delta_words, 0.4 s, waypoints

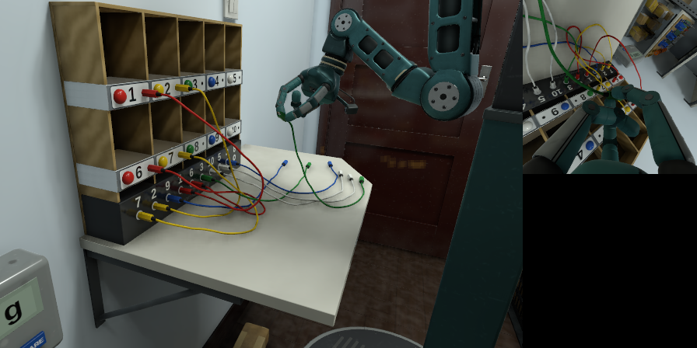R 61 144 749, -64 55 -53, -28 -81 -51, 19, tips 0 30 106, 10 6 151, -10 6 151. Base. Camera 353, 1 35 94, 100 -4 0

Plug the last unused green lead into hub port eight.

R left 13 down 51 away 99 tipnear 6 cw 33 tipright 10 close 1t500499500i480488486m520488486 B500500500
